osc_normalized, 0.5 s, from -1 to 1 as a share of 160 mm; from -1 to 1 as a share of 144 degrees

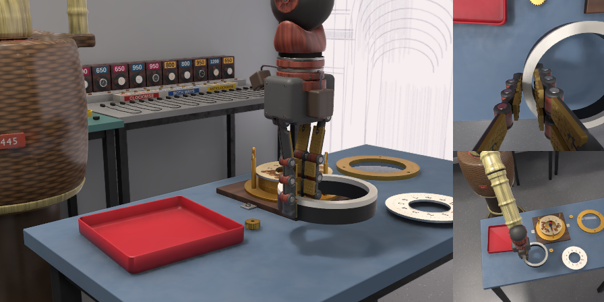R 690 346 77, -1 0 -100, -26 97 0, 15. Camera 1341 -67 334, -88 41 -23, 43 90 -1

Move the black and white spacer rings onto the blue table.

[0.020, -0.009, -0.271, 0.000, 0.000, 0.000, 0.88]
